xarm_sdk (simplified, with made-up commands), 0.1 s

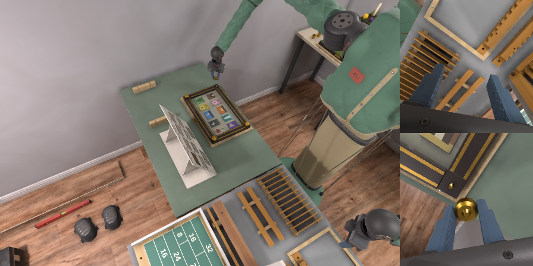R 364 -770 95, 0 -1 -100, 70 -71 0, 29. L 503 409 334, 0 0 -100, 92 39 0, 58. Base. Camera 1063 297 1267, -27 -49 -83, -88 47 1
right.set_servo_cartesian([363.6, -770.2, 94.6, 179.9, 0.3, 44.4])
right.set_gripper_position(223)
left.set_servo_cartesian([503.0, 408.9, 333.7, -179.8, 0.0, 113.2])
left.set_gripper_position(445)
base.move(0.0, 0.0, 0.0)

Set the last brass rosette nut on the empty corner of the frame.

right.set_servo_cartesian([365.3, -747.0, 100.5, 180.1, 0.2, 44.4])
right.set_gripper_position(186)
left.set_servo_cartesian([503.5, 408.4, 333.5, -179.8, -0.1, 113.2])
base.move(0.0, 0.1, 0.0)
